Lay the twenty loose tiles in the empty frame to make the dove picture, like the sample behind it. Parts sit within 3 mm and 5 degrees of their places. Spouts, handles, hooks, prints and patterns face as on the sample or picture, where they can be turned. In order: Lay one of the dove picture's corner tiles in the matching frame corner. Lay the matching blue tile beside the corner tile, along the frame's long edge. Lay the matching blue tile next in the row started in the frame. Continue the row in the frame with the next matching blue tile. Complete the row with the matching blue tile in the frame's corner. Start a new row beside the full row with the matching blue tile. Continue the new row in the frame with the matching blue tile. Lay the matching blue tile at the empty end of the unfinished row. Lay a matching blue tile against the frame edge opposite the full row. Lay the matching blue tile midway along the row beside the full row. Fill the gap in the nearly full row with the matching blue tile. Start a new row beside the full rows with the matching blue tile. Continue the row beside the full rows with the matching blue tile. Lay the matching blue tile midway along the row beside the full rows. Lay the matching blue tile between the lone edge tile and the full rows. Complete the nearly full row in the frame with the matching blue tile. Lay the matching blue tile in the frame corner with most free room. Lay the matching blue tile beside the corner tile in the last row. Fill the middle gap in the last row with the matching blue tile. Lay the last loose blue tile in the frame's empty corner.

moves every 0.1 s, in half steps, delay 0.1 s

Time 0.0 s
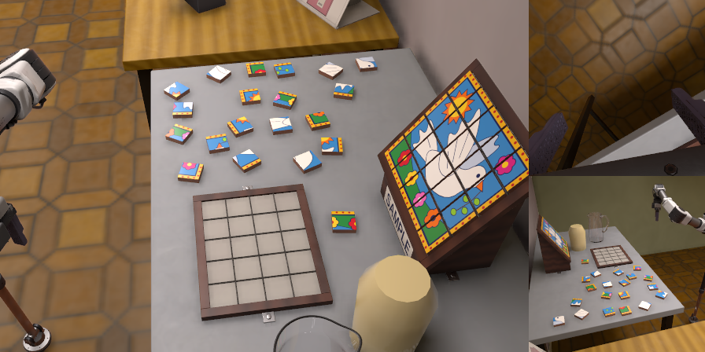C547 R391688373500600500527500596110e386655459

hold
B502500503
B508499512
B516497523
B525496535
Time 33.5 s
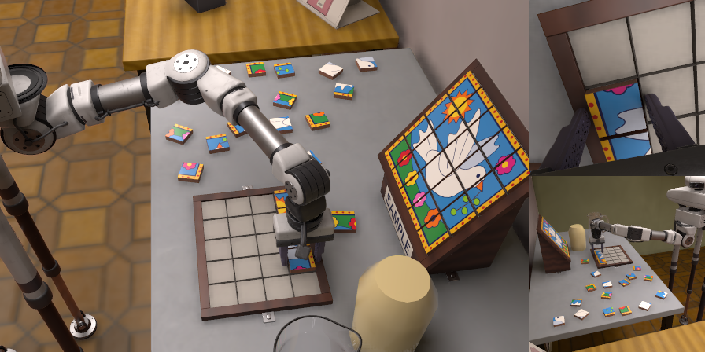C547 R516737409500600500401500487059e462673482

R498470502
R486466514500502498500
R471472533500504500500
R448476558500508500500
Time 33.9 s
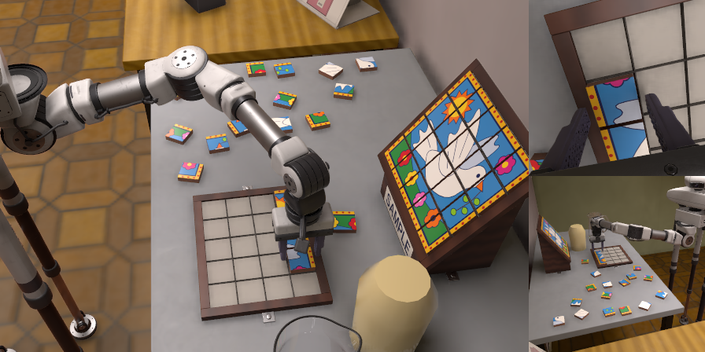C547 R515732410500600500401500488059e461670484

R427480576500510500500
R415486590500512500500
R409490595500512502500
R408496597502512502500
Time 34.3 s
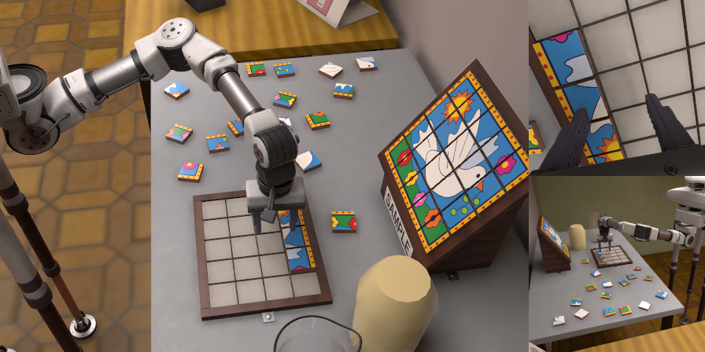C547 R501728425501600500400501494059e454665503

R408500597502512502500
R408502597500512502500
R408502599500512502500
R408506599500514502500
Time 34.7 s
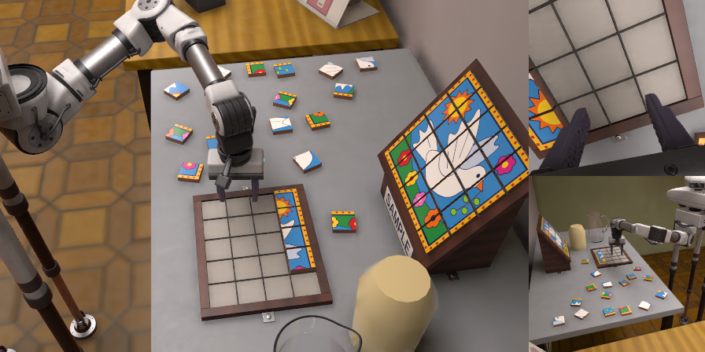C547 R482727446501600500400501503059e438661526

R407508595500514502500
R414510588500512502500
R423512581500510502500
R444516559500508502500
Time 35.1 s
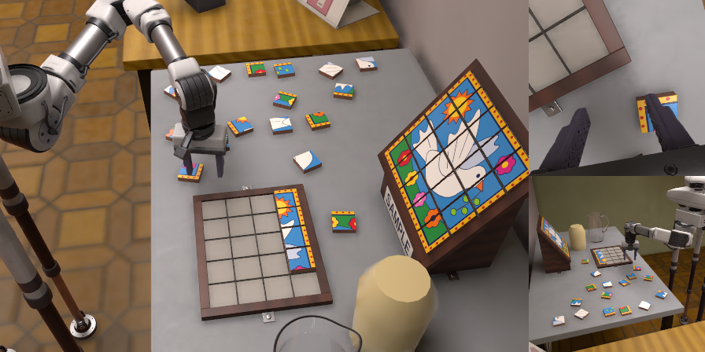C547 R463728466501600500401501513059e417663544

R465516538
R484510517
R495504505
hold
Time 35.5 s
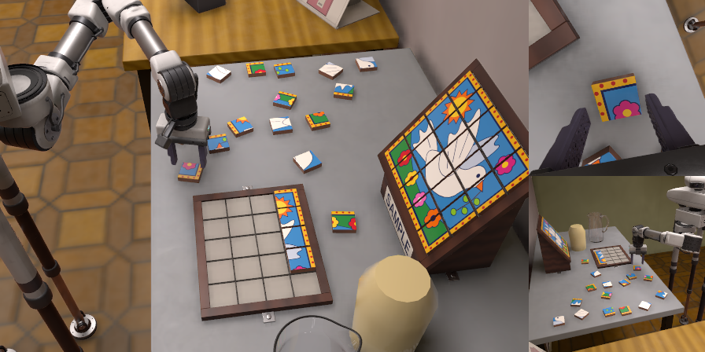C547 R455731475500600500401500516059e405666551

hold
R502518502
R503536504500502500500
R500538502
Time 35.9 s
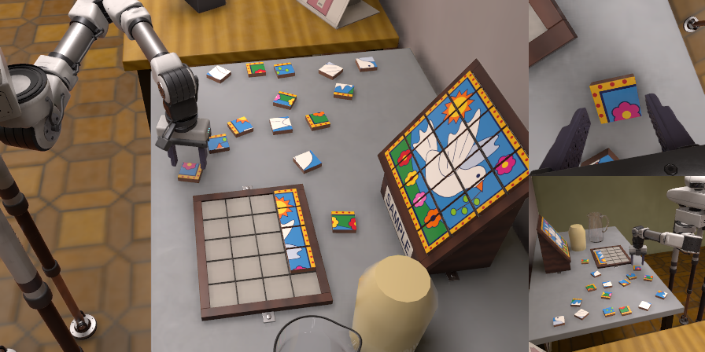C547 R455735475500600500401500517059e405667551

R500528500
R500516500
R500508500
hold
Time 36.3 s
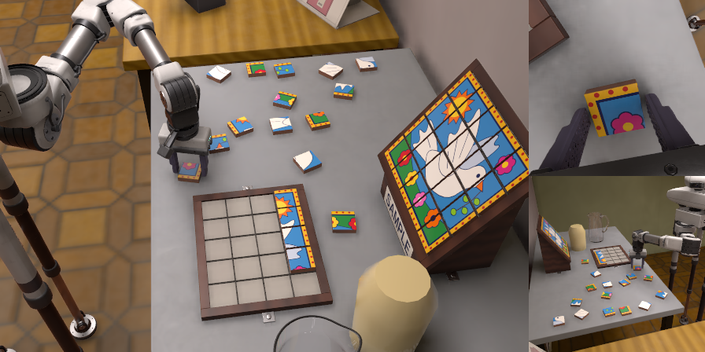C547 R455739476500600500401500517059e406669551

hold
R502500500500500500487
hold
hold
hold
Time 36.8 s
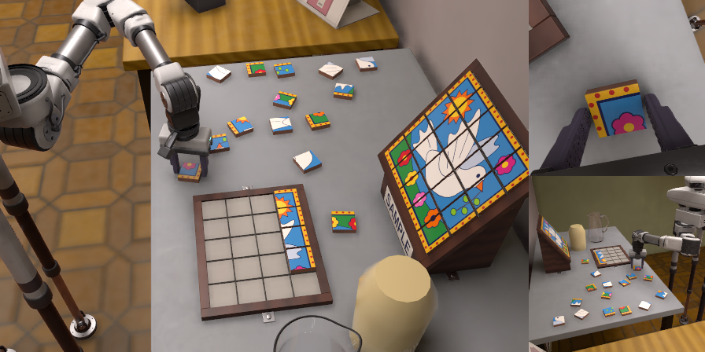C547 R455739476500600500401500517051e406669551

hold
hold
R500478500
R502458498
R510460484500498500500
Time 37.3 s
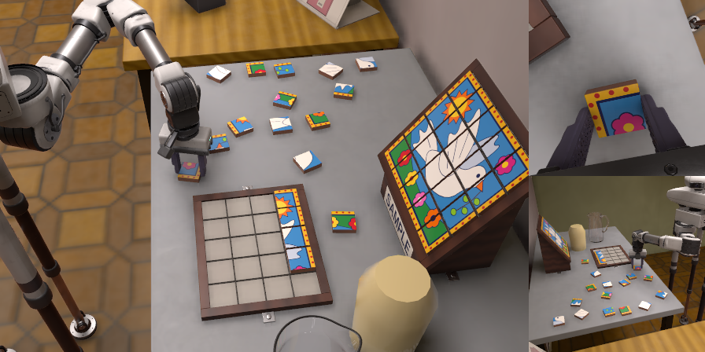C547 R455738475500600500402500517050e406668551

R525472466500496500500
R548478440500494500500
R565480419500492500500
R575484408500490500500
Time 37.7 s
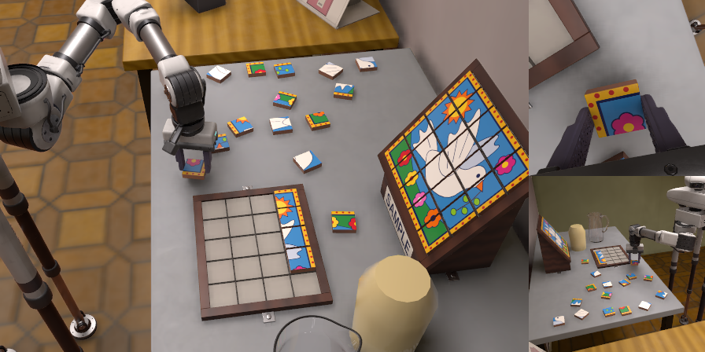C547 R461731468500600500401500515050e414664546

R580488401500488500500
R580492399498488498500
R582494399498490498500
R582498400500490498500
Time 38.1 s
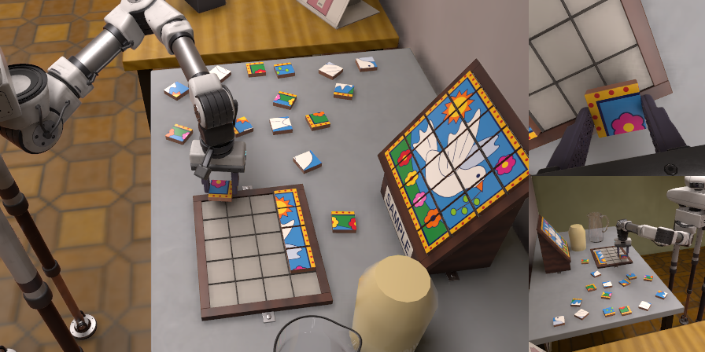C547 R477728448499600500400499506050e436661528

R582500400500490498500
R582502399500490498500
R582502399498490498500
R582504399498488498500
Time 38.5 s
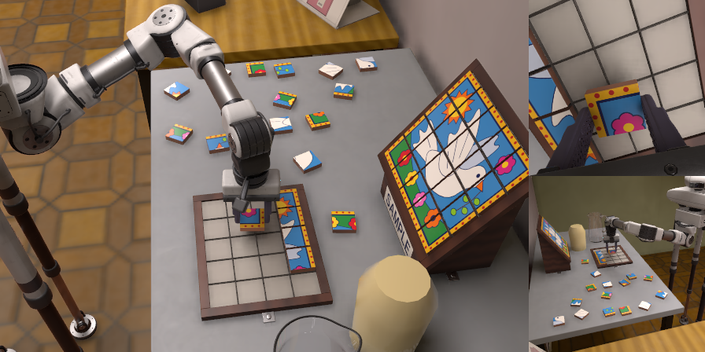C547 R494728426499600500400499499050e452663506

R582506402500488498500
R575510410500490498500
R569512419500492498500
R552512442500494498500
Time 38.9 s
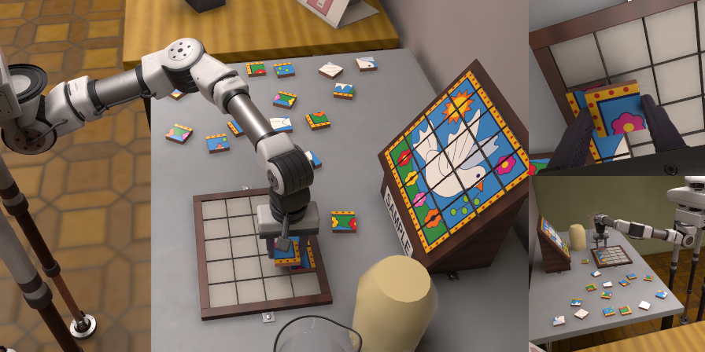C547 R510729405500600500400500491050e461668481

R533512463500496500500
R516510485
hold
hold
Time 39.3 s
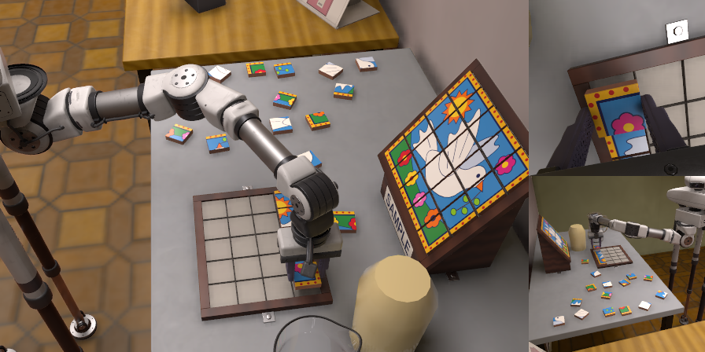C547 R518731396499600500401499488050e463672468

R500498500
R500500500
R500512500
R500522500
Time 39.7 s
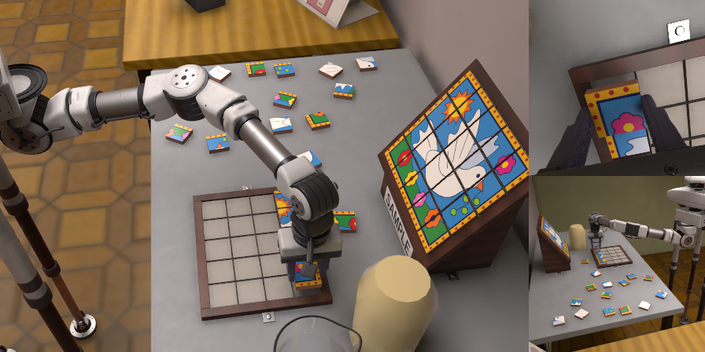C547 R518732396500600500401500488050e463673468

R500524498
R500520500
R500514500
R500510500500498500510
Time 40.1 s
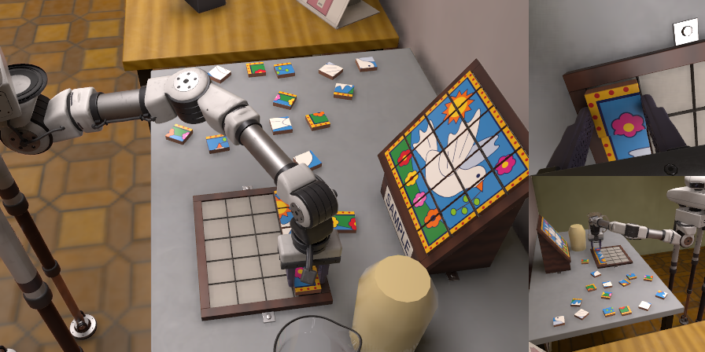C547 R518736396500600500401500488050e463675468

R500504500500498500509
R500502500
hold
hold
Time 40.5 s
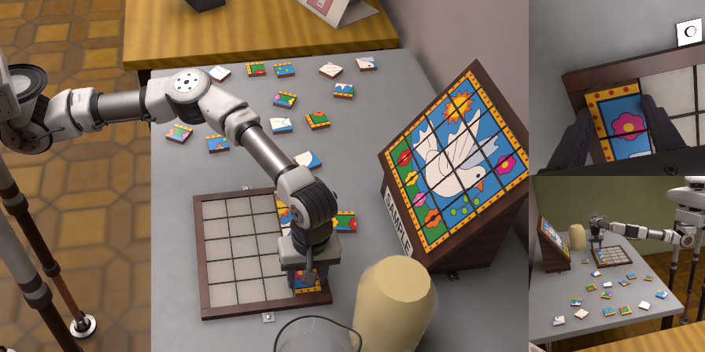C547 R518737396500600500401500487056e463675468

hold
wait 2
R500484500
R498470502
R493468517
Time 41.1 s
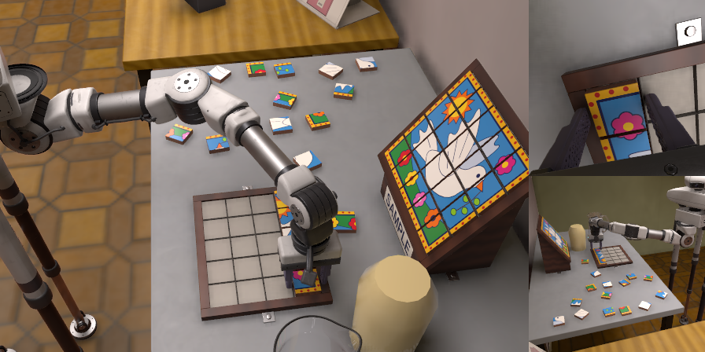C547 R518736396500600500401500487059e463674468

R488476540500498500500
R481480572500494500500
R472484595500492500500
R467486612500490500500
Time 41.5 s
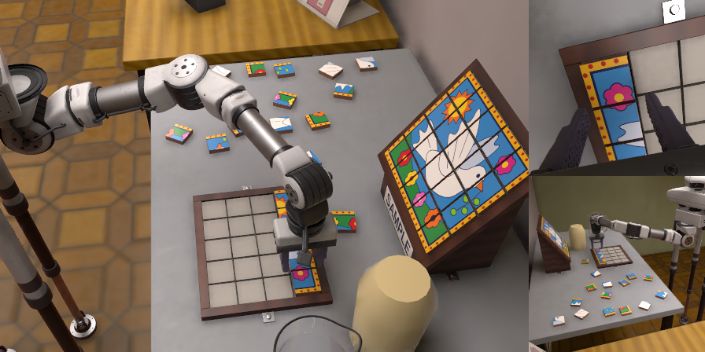C547 R515730407500600500401500484059e461669483

R465488617500490500500
R465492619500490502500
R466494621502490502500
R464496621502490502500
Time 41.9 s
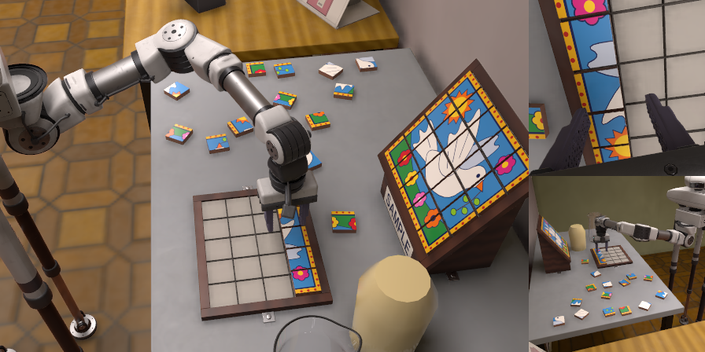C547 R509728428500600500402500478059e455665502

R464498621500490500500
R465498619500490500500
R465500619500488502500
R465502619500490502500
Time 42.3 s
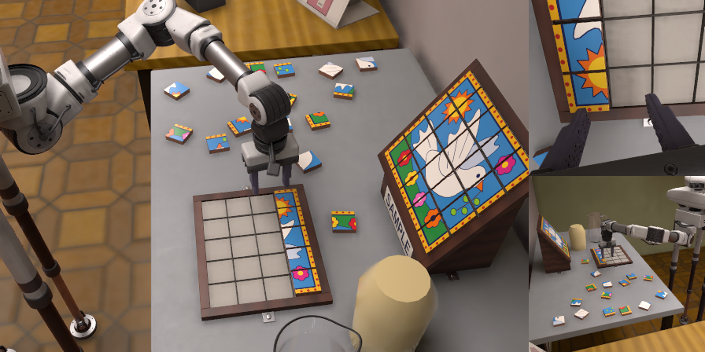C547 R501727454501600500404501471059e441663523

R464504619500490502500
R464504619500490500500
R465504619500490500500
R465506619500490502500
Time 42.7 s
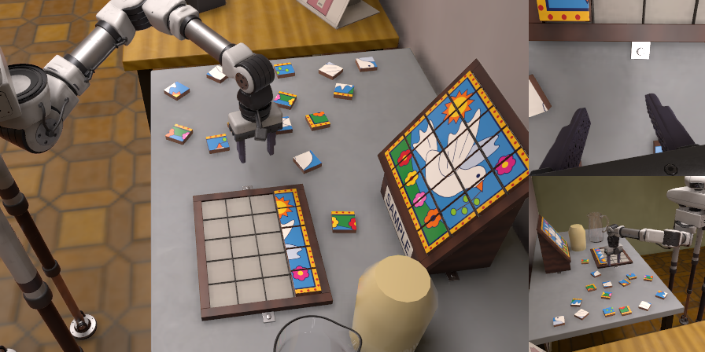C547 R494728479500600500407500464059e425662539

R465508619500490502500
R468510610502490500500
R472510597502492500500
R480510570500494500500
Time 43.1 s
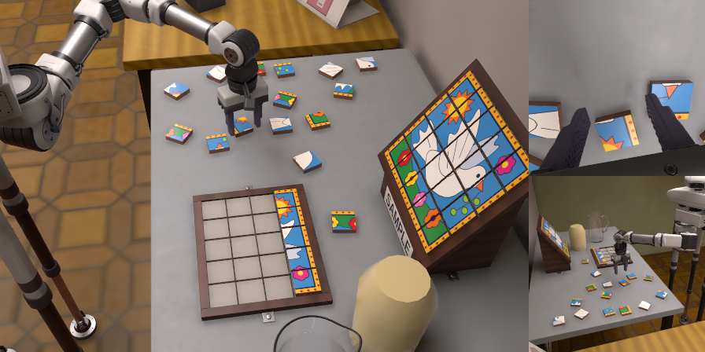C547 R487729504500600500410500457059e407664549

R487510545
R493508521
hold
hold
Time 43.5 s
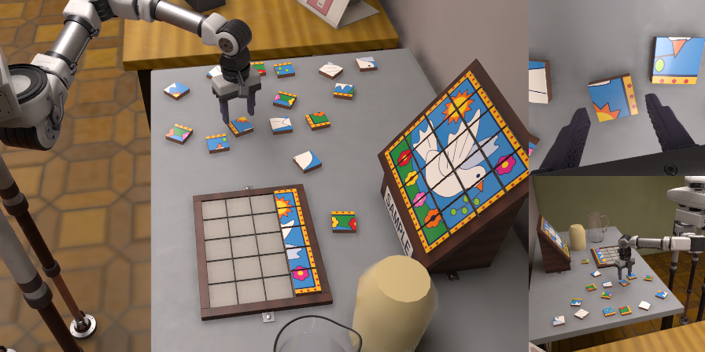C547 R483731515500600499411500454059e400666552

hold
R504518501500498500500
R507538503
R505540503
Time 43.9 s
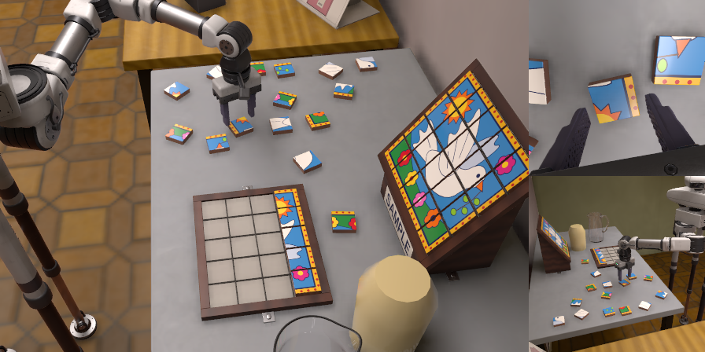C547 R484734515500600500411500454059e401666552

R502530500
R500518500
R500508500
R500502500
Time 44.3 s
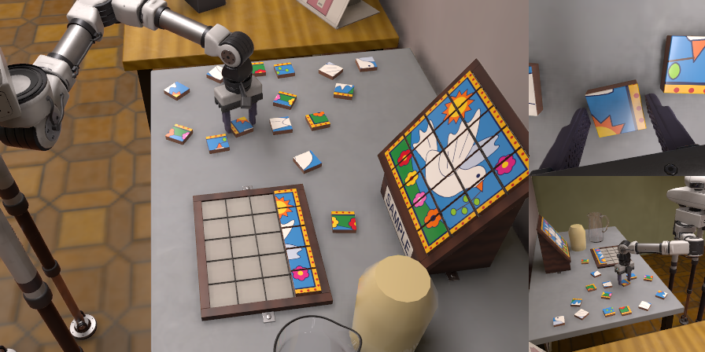C547 R484739516500600500411500454059e402670553

R500500500500500500487
hold
hold
hold
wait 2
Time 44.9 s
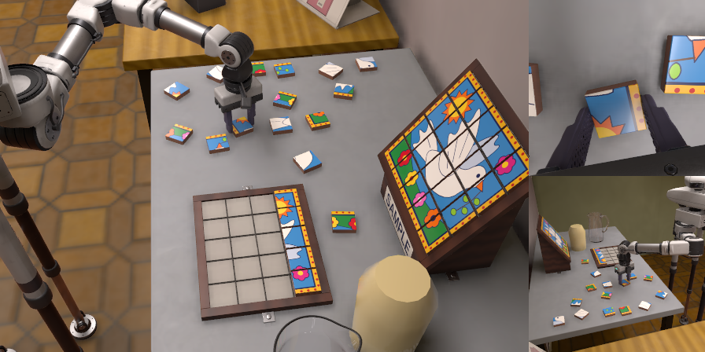C547 R484739516500600500411500454050e402670553

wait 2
R500478500
R499460496500502500500
R502458486502512500500
R505468469500526500500
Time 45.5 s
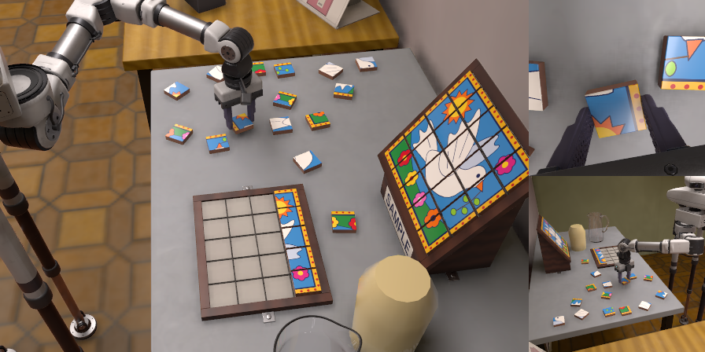C547 R484735515500600500411500454050e401668553

R511476442500548502500
R516482421500564502500
R518486408500574500500
R520490404500580500500
